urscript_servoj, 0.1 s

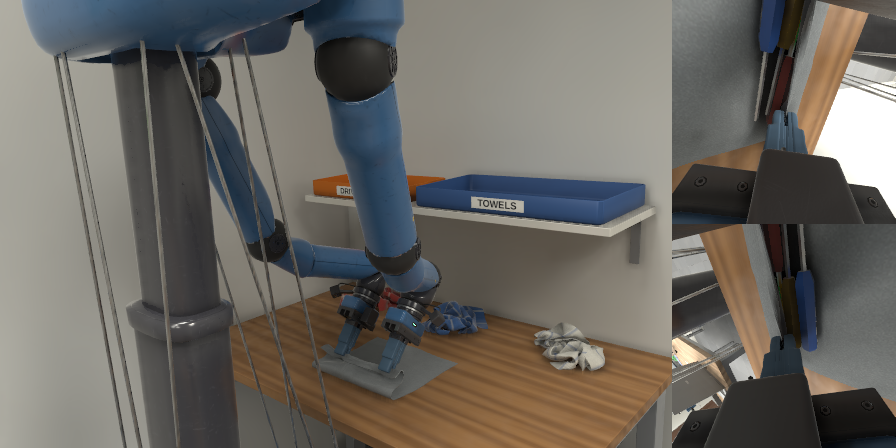R joints -26 23 47 17 -107 -64, 356 -14 43, -64 0 -77, 77 -1 -64, 2. L joints -12 16 59 9 -113 -77, 359 125 43, -64 0 -77, -77 0 64, 2. Torso joints 770. Camera -565 -805 623, 69 69 -20, 70 -71 -5
servoj([-0.4471, 0.4080, 0.8231, 0.2976, -1.8637, -1.1237]) # right
rq_move(249) # right
servoj([-0.2116, 0.2788, 1.0222, 0.1485, -1.9804, -1.3471]) # left
rq_move(248) # left
set_torso([0.770])

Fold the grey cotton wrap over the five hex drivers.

servoj([-0.4471, 0.4086, 0.8217, 0.2975, -1.8630, -1.1240]) # right
rq_move(205) # right
servoj([-0.2128, 0.2844, 1.0135, 0.1450, -1.9818, -1.3446]) # left
rq_move(205) # left
